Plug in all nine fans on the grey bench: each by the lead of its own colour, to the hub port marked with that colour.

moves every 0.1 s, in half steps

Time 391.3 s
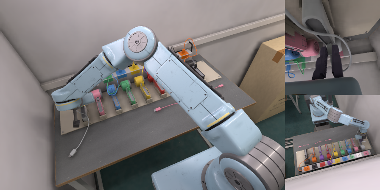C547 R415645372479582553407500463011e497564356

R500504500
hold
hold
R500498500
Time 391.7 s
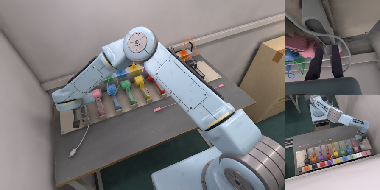C547 R415645372479582553407500463021e496565356

R501488494
R499474487499500497500
R502450475490500493500
R506436468478502486500
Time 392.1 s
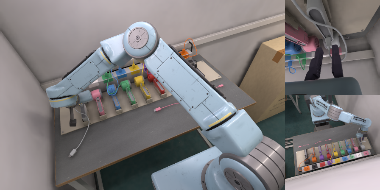C547 R415639369481584550407501463021e497561354

R507446464468506479500e501484492
R503466464459508473500e484508491
R500480465456510472500e471522487
R498484464456512472500e462528481
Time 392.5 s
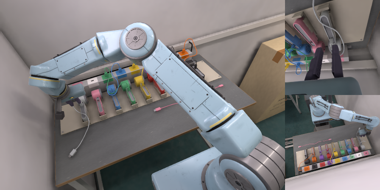C547 R416630360503598521406510468021e495560352

R498486466456512472500e457534479
R499488467455514473500
R500490465454516475500
R498490464455520478500
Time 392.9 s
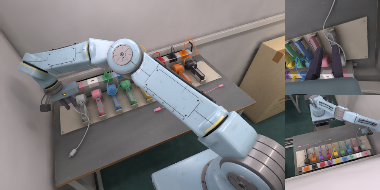C547 R416627352523596485405518475021e485568346

R499494462454524480500
R500496461455528484503
R500500456454534490500
R500506456458536497500
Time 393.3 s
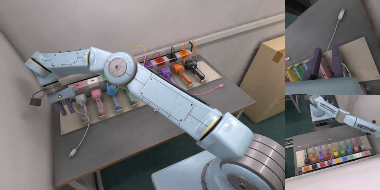C547 R416627343523582448403521490024e481578346

R502512457463540503500e552528569
R500516456468542508500e575536582
R501518459475542513500e580542581
R500522461481542518500
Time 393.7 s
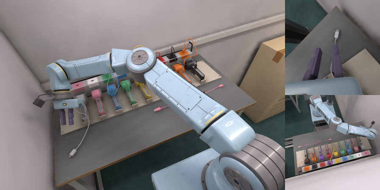C547 R415631334498569428402515516024e494585361

R500528461487542520500e584548566
R500540461488542521500e578562557
R499552462488538521500e570566544
R500564471492530518500e550566531
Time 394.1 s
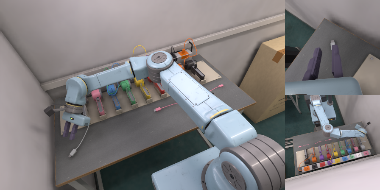C547 R415641326468560427410503543024e510597373

R500566480494522513500
R500552489497512507500
R502532495
R501516498
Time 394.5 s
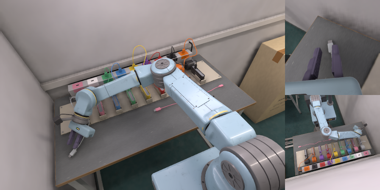C547 R415651323460557429413500549024e514606375

hold
hold
R497498497500496500500
R494498493500492500500
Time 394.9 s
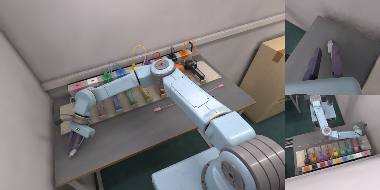C547 R415651323461557428412500547024e514607375

R492498492500490500500
R495498491500490500500
R496500494
R498500499500498500500
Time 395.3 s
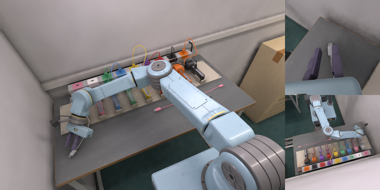C547 R414651322465557426410500543024e511607373

R500500500
hold
R500502500
R498514499500504500500
R496528498500508500500
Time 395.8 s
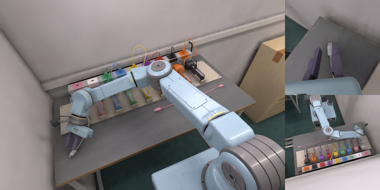C547 R414652321464557426410500544024e510608373

R496534498502508501500e504526500
R498532499e501524498
R500528500500502500500
R500522500
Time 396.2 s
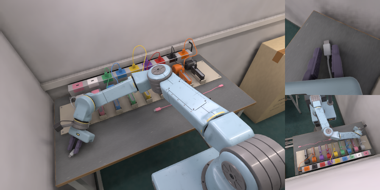C547 R413658321462558428412499547024e511612373

R500510500
hold
R500504500500500500490
R500504500500500500490
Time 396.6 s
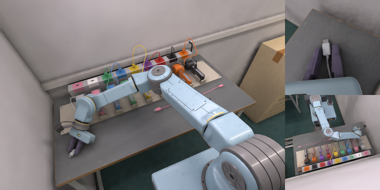C547 R413660321461557428412500547023e511613373

R500504500500500500477
hold
hold
hold
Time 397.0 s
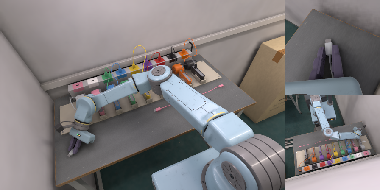C547 R413660321461557427412500547015e511613373

hold
hold
R498492499
R499478502503500499500
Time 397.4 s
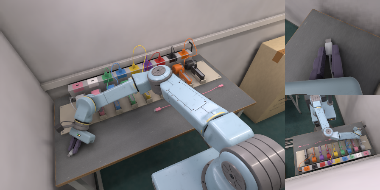C547 R413659321461557428412500547015e511613373

R500456509505498498500
R503442519508496497500
R503436537517490492500e488434497
R505438553525484489500e479418488
